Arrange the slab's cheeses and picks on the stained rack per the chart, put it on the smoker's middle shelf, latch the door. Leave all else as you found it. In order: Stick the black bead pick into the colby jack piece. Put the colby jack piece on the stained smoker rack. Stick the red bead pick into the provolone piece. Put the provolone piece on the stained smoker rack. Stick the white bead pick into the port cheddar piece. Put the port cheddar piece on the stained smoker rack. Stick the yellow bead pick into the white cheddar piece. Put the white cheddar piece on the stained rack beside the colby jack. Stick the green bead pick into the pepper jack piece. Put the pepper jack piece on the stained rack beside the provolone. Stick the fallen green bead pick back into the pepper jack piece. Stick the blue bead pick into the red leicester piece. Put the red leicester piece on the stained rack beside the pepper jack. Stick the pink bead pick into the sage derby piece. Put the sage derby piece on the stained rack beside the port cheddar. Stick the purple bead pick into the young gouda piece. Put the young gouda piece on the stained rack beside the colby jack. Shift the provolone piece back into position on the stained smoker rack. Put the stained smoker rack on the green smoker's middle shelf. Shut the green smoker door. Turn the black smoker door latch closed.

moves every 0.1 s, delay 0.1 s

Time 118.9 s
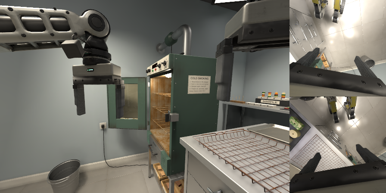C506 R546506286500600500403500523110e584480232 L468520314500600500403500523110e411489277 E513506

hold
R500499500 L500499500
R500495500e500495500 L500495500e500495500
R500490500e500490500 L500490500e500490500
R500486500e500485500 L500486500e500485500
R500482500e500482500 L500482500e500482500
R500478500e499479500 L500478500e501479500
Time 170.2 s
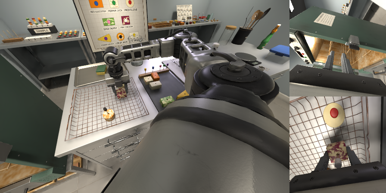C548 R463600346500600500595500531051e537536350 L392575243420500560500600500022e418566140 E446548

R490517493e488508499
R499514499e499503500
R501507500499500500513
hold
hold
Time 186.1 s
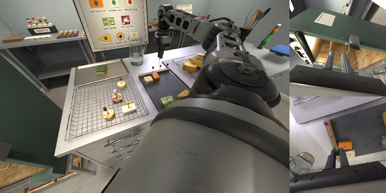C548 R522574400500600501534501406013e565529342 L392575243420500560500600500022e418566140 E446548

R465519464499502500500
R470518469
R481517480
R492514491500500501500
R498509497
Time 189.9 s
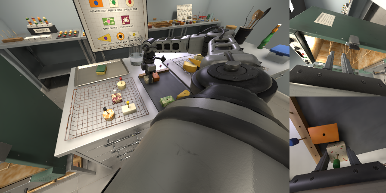C548 R506602383500600500530500405050e564532342 L392575243420500560500600500022e418566140 E446548

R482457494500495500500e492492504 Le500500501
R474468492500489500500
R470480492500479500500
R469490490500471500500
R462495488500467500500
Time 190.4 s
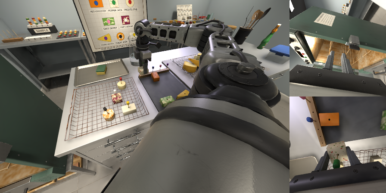C548 R495583380500600500546500411050e558530345 L392575243420500560500600500022e418566140 E446548

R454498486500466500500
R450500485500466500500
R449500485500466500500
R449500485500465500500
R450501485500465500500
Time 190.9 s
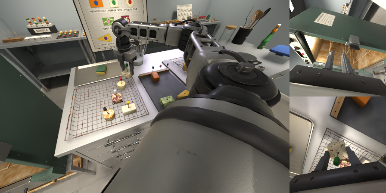C548 R471582373501600500589500455051e540530350 L392575243420500560500600500022e418566140 E446548

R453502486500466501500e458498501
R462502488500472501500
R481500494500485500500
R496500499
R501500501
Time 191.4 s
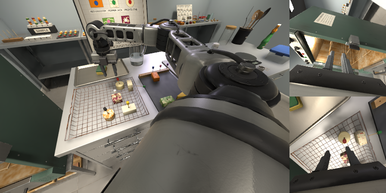C548 R451583366501600500600499506048e521530350 L392575243420500560500600500022e418566140 E446548

hold
R500500500500500500521
R502500501502496501500
R505499502505489504500
R508499503507483507500
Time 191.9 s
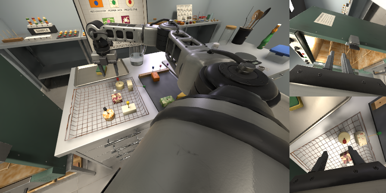C548 R451583367500600501600500508070e521529350 L392575243420500560500600500022e418566140 E446548

R510498504509478509500
R511498504510475509500
R511498504511475509500
R511498503511475509500
R511498503510475510500
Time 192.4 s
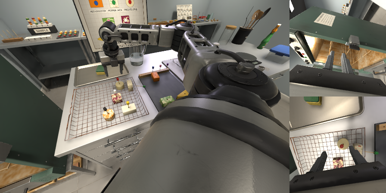C548 R456582368482597514588509547069e537530350 L392575243420500560500600500022e418566140 E446548

R511498503510475510500
R511498502511475509500
R510498501511475509500
R510498501510475509500
R510500501510475510500
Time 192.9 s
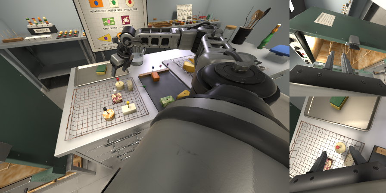C548 R462580370458589519555508583069e556531346 L392575243420500560500600500022e418566140 E446548

R509501501511474510500
R512504499508475511500
R515508497503478513500
R517510498500480514500
R516511499500481514500
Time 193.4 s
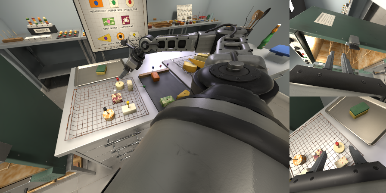C548 R468582369434575507513502599069e570530339 L392575243420500560500600500022e418566140 E446548

R515513498500482514500
R514513497500483513500
R512511497500484512500
R507506497501489509500
R503502498
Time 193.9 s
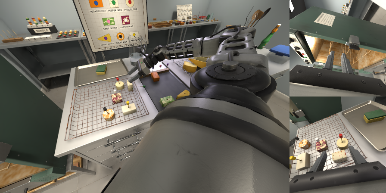C548 R476589368420558484481501598069e573530337 L392575243420500560500600500022e418566140 E446548

R501500499500499501500
R500500500
hold
hold
R499505499
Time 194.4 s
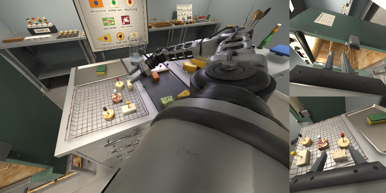C548 R477589368418554481477500597069e573530337 L392575243420500560500600500022e418566140 E446548

R497512499
R496520499500499500500
R495525499
R496524499
R497520499500500500478
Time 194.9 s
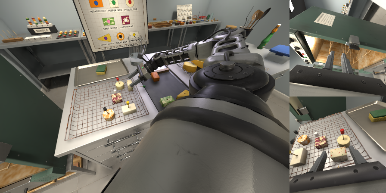C548 R475597367419554480476500597069e570532339 L392575243420500560500600500022e418566140 E446548

R499512500
R500505500
hold
hold
R500498500
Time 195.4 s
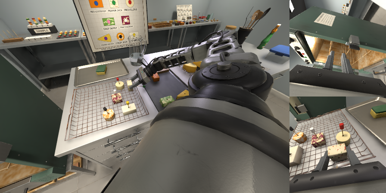C548 R474602367418554480476500597050e567534341 L392575243420500560500600500022e418566141 E446548

R500490500
R499476500501499498500
R499464499502497496500
R497459498504492489500
R495459499507488481500
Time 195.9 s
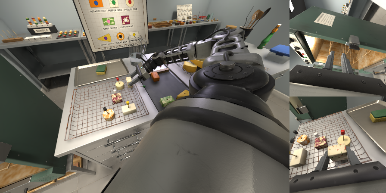C548 R474593367420557479474499597050e570532339 L392575243420500560500600500022e418566140 E446548

R491466499510485478500
R487476498512484479500e469495517 Le500500500
R485487497515482483500
R484494498518480487500
R483501496519479489500
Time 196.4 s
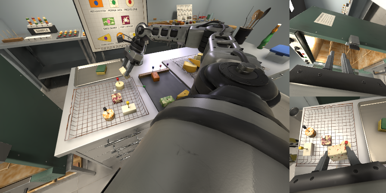C548 R469577366452584476448495585050e559529345 L392575243420500560500600500022e418566140 E446548

R480502496520478490500
R479503495519478490500
R478502496519478489500
R478502496519478489500
R478502497519478490500
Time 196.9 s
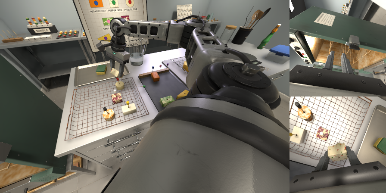C548 R459578364477597494417484553050e541527350 L392575243420500560500600500022e418566140 E446548

R479502497519478490500
R479501497519479490500e466490499
R480502498519479490500
R483503499519478490500
R483510499518479492500
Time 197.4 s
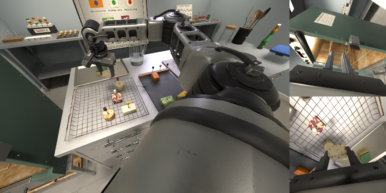C548 R447579363493597523401491511050e523523350 L392575243420500560500600500022e418566140 E446548

R481518498516481495500
R483532497514483499500
R487542498513483502500
R493542499510486503500
R497534499506491502500
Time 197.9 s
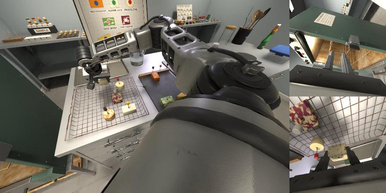C548 R438592362488587548403500475050e514527349 L392575243420500560500600500022e418566140 E446548

R499525499
R499519500
R500513500500500500500
R501508500500500500516
hold
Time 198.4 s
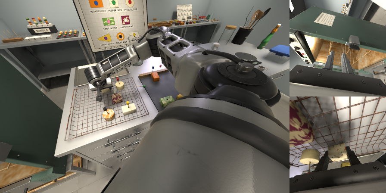C548 R437606362482584551406500467050e513533349 L392575243420500560500600500022e418566140 E446548

hold
hold
R500491499
R501481497
R504469495497504499500
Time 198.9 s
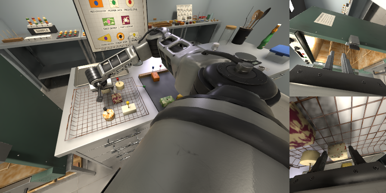C548 R438605362482584551406500467066e513533349 L392575243420500560500600500022e418566140 E446548

R509461494493509499500
R518460495489515498500
R526466497485520497462e515483502
R525478499482524502500e518488502
R521489500482525507500e524499503
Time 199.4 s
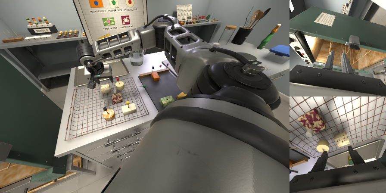C548 R445587359494591540401499487048e518525350 L392575243420500560500600500022e418566140 E446548

R523497501482525509500e532506503
R526500503482525510500e537505501
R528500504483525511500
R528500504483525511500
R529499505482525511500
